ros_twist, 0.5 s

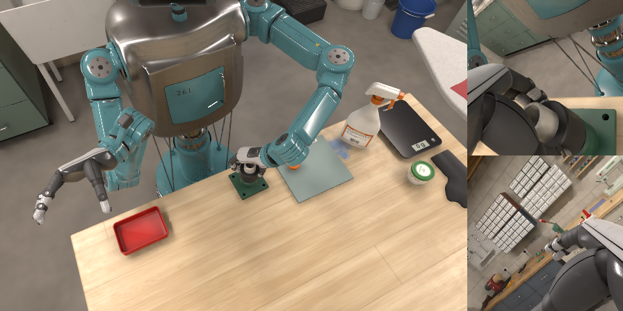R 496 -388 388, 94 -33 2, -33 -94 4, 96, tips 15 -12 123, 21 106 124, 4 106 125. L 428 36 83, 1 0 -100, 75 67 1, 50, tips 14 -12 124, 22 -78 125, 4 -78 125. Base. Camera 834 -241 963, -46 25 -85, 47 88 1

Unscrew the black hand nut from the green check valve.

right_twist: {linear: {x: 0.000, y: 0.000, z: 0.000}, angular: {x: 0.00, y: 0.00, z: 0.00}}
right_gripper: {position: 0.096}
right_thumb: {thumb_x: 0.000, thumb_y: 0.000, thumb_z: 0.000}
right_index: {index_x: 0.000, index_y: 0.000, index_z: 0.000}
right_middle: {middle_x: 0.000, middle_y: 0.000, middle_z: 0.000}
left_twist: {linear: {x: 0.002, y: -0.002, z: -0.002}, angular: {x: -0.01, y: 0.00, z: 1.67}}
left_gripper: {position: 0.036}
left_thumb: {thumb_x: 0.000, thumb_y: 0.012, thumb_z: 0.006}
left_index: {index_x: 0.001, index_y: -0.008, index_z: 0.004}
left_middle: {middle_x: -0.001, middle_y: -0.004, middle_z: 0.002}
cmd_vel: {linear: {x: 0.000, y: 0.000}, angular: {z: 0.000}}
